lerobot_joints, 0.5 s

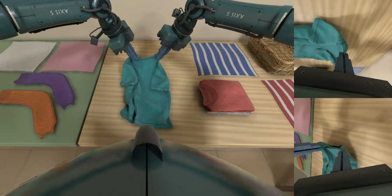R joints 93 27 -97 73 -71 60 -160, 586 -53 95, 14 46 -87, 40 -84 -38, 2. L joints 97 26 -103 74 -68 59 -54, 581 52 95, 14 -43 -89, 98 -8 18, 4. Torso joints 309. Base. Head 0 52. Camera 104 0 430, 62 0 -79, 0 -100 0
{"right_j1.pos": 93.5, "right_j2.pos": 26.9, "right_j3.pos": -97.2, "right_j4.pos": 73.4, "right_j5.pos": -70.6, "right_j6.pos": 60.1, "right_j7.pos": -160.0, "right_grip.pos": 2, "left_j1.pos": 97.1, "left_j2.pos": 25.7, "left_j3.pos": -102.5, "left_j4.pos": 74.2, "left_j5.pos": -68.3, "left_j6.pos": 59.0, "left_j7.pos": -53.9, "left_grip.pos": 3, "t1.pos": 309.0, "forward.pos": 0.0, "left.pos": 0.0, "turn_left.pos": 0.0, "pan.pos": -0.1, "tilt.pos": 51.9}

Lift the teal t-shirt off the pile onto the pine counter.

{"right_j1.pos": 87.2, "right_j2.pos": 21.6, "right_j3.pos": -96.7, "right_j4.pos": 61.4, "right_j5.pos": -71.5, "right_j6.pos": 56.8, "right_j7.pos": -167.6, "right_grip.pos": 5, "left_j1.pos": 90.3, "left_j2.pos": 21.1, "left_j3.pos": -102.1, "left_j4.pos": 63.0, "left_j5.pos": -69.4, "left_j6.pos": 55.5, "left_j7.pos": -61.7, "left_grip.pos": 0, "t1.pos": 309.0, "forward.pos": 0.0, "left.pos": 0.0, "turn_left.pos": 0.0, "pan.pos": 0.0, "tilt.pos": 51.9}
